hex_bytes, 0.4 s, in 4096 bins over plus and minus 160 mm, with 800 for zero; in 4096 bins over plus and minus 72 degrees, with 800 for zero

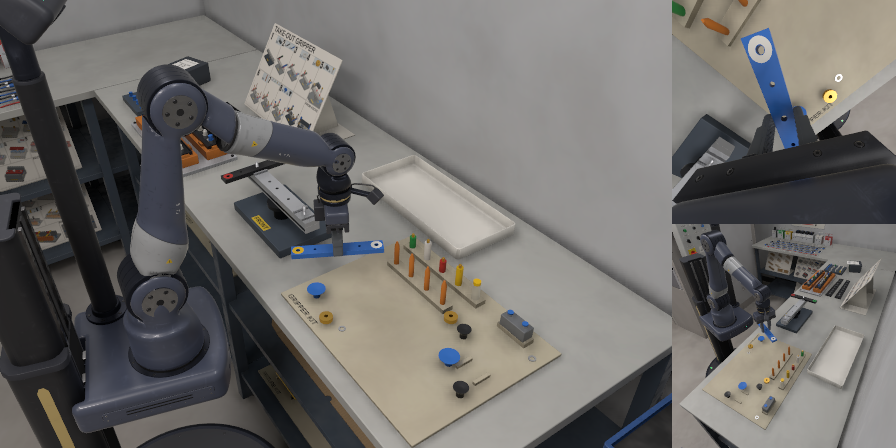R -22 835 1064, 1 100 0, 7 0 -100, 29. Camera 972, -2 59 81, 100 3 0

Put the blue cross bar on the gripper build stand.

67E3D16EE7FB7F363CFFF
